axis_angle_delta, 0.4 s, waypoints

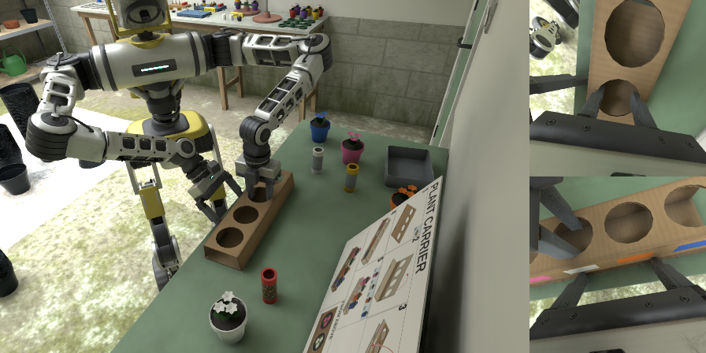R 407 95 19, 47 44 -77, 68 -74 0, 110. L 416 178 44, 1 1 -100, 73 68 1, 46. Base. Camera 1078 -55 664, -74 28 -62, 38 93 -3

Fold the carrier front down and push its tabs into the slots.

right position: 0.4 0.1 0.1; rotation: 0.25 -0.24 -0.94 0.9
left position: -0.1 0.1 -0.5; rotation: -0.54 0.84 0.00 1.3; gripper: 5.2
